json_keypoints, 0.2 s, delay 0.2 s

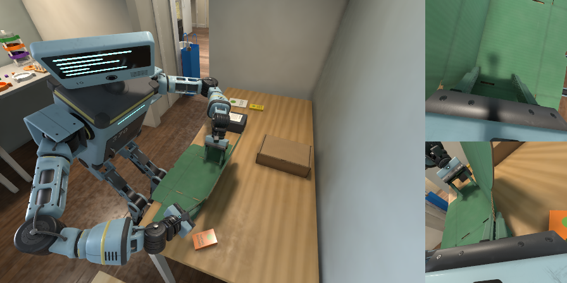R 578 -167 51, 18 89 -41, 91 -31 -27, 2. L 525 112 35, 2 -47 -88, -100 -3 -1, 74. Base. Camera 812 -508 780, -32 67 -67, 90 43 1
{"right": {"points": [556.8, -273.8, 100.4, 568.4, -163.2, 54.0, 588.5, -170.0, 47.9]}, "left": {"points": [521.8, 168.7, 140.7, 477.9, 110.6, 34.4, 571.6, 113.8, 35.3]}, "base": [0.0, 0.0, 0.000]}

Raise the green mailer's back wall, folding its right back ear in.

{"right": {"points": [554.8, -266.0, 112.2, 572.1, -159.7, 58.2, 588.6, -168.4, 50.2]}, "left": {"points": [522.1, 169.4, 121.4, 478.1, 111.2, 15.2, 571.9, 113.6, 16.5]}}
